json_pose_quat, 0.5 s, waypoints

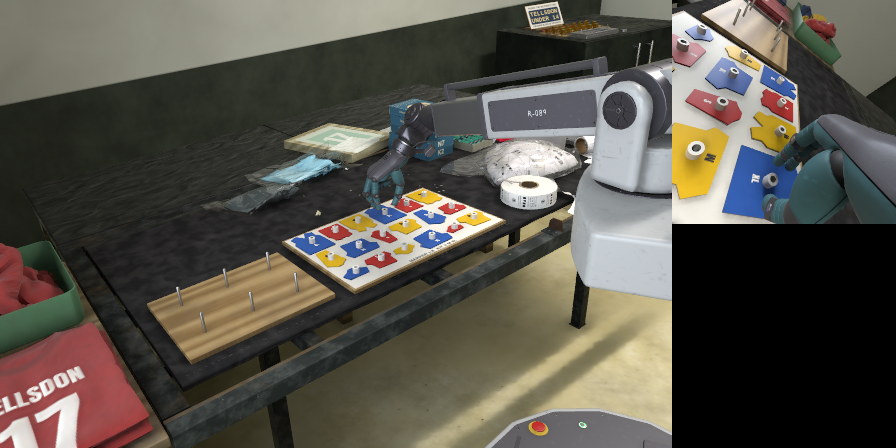R 625 -265 45, 0 0 -100, 74 67 0, 34, tips 15 22 122, 24 68 123, 6 73 122, -8 30 73, -18 31 67. Base. Camera 84 985 662, 43 -79 -44, -89 -45 -8
{"arm": {"position": [0.625, -0.265, 0.045], "rotation": [0.001, 0.403, 0.915, 0.000], "gripper": 0.034, "thumb": [0.015, 0.022, 0.122], "index": [0.024, 0.068, 0.123], "middle": [0.006, 0.073, 0.122], "ring": [-0.008, 0.030, 0.073], "little": [-0.018, 0.031, 0.067]}, "base": [0.000, 0.000, 0.000]}

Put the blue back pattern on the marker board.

{"arm": {"position": [0.593, -0.308, 0.128], "rotation": [0.001, 0.602, 0.799, 0.000], "gripper": 0.027, "thumb": [0.015, 0.026, 0.122], "middle": [0.006, 0.069, 0.122], "ring": [-0.009, 0.031, 0.077], "little": [-0.018, 0.032, 0.071]}}
